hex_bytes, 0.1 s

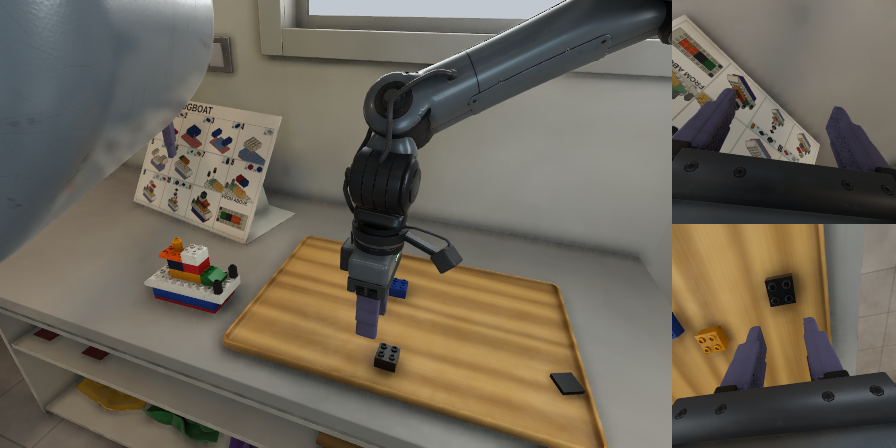R 59 366 402, 0 100 0, -36 0 -93, 40. L -392 242 752, 0 100 0, -99 0 -11, 94. Base. Camera 451, 1 47 88, 100 -2 0

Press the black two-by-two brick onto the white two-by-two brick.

84D805863800800800922800800800800800800000800800800
